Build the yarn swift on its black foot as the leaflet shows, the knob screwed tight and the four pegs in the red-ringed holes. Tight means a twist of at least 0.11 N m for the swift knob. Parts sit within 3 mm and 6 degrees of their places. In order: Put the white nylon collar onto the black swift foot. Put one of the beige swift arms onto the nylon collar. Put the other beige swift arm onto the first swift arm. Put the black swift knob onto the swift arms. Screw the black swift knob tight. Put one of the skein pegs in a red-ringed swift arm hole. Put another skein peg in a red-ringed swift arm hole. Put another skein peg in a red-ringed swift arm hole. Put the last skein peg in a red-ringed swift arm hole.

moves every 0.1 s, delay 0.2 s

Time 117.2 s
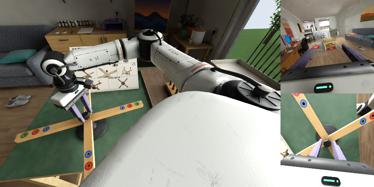C544 R436609326500600500467500405044e508537348 L414537087402507518518500598128e492587125 E445544

R500500500500500500460
hold
hold
R500500500500500500490
R500500500500500500490
R500500500500500500490
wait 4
R500500500500522500500e500496500 Le501500500
R500500500500545500500
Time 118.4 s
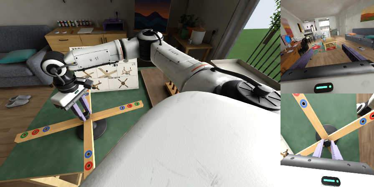C544 R436609326500600500467500405030e508537348 L414537087402507518518500598128e492587125 E445544

R500500500500552500500
R500500500499552500500
R500500500499552500500
R500499500500552500500
R500499500500552500500
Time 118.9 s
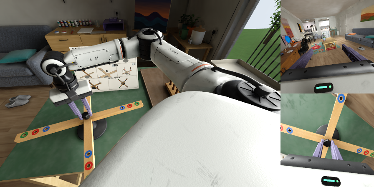C544 R436609326500600500404500471030e508536348 L414537087402507518518500598128e492587125 E445544

R500499500499552500500e500498500
R500499500500552500500
R500499500500552500500
R500499500500552500500
R500499500500552500500e501497500
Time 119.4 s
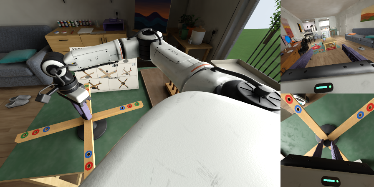C544 R436609326500600500424500565030e508536348 L414537087402507518518500598128e492588125 E445544

R500499500500552500500
R500499500500552500500
R500499500500552500500
R500499500500552500500
R500499500500552500500
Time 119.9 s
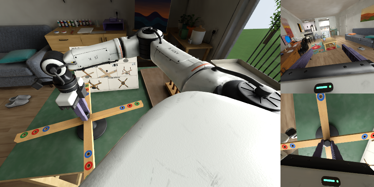C544 R436608326500600500514500599030e507535348 L414537087402507518518500598128e492587124 E445544

R500499500500550500500
R500499500500538500500e500497500
R500499500500524500500
R500499500500512500500
R500499500500505500500
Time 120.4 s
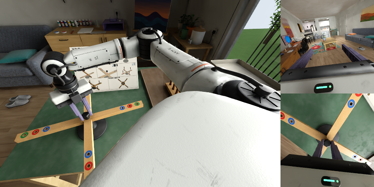C544 R436609326500600500579500562030e507535348 L414537087402507518518500598128e492588125 E445544

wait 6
R500498500500502500514
hold
hold
hold
hold
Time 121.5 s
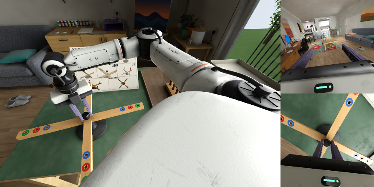C544 R436609326500600500581500559044e508535348 L414537087402507518518500598128e492588125 E445544

hold
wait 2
R501502500
hold
R500501500
hold
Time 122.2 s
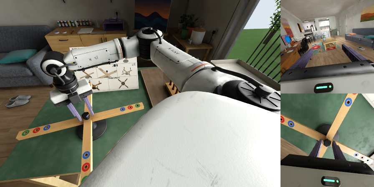C544 R436609326500600500581500558044e508535348 L414538087402507518518500598128e492588125 E445544

hold
R500490500
R502480500500500500492
R511475504501503500500
R522476509502506501500
R536482514503508501500
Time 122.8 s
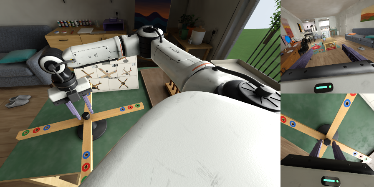C544 R437604326500600500582500558044e510532349 L414538087402507518518500598128e492588125 E445544

R545490518503509500500
R548495520503510499500
R549497520503510500500
R550497519504510500500
R550497519504510499500
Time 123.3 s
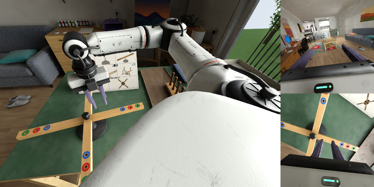C544 R459596335499600507590498543036e535530354 L414538087402507518518500598128e492588125 E445544

R549497519503510499500
R549497520503510500500
R549497520504510500500
R550497519504509499500
R549497519504509500500
